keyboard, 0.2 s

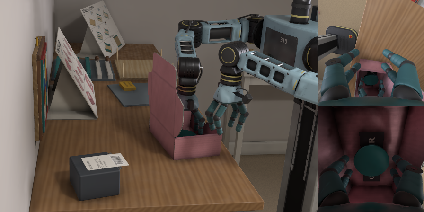R 117 616 1479, 0 100 0, 94 0 33, 94, tips 19 -56 131, 19 55 131, -19 55 131, -19 -55 132. L 226 520 1293, 0 100 0, -87 0 -49, 50, tips 19 33 131, 19 -33 131, -19 -33 131, -19 34 131. Base. Camera 661, 2 34 94, 100 -6 0

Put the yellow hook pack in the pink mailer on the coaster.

R> r28 w6 L> x1
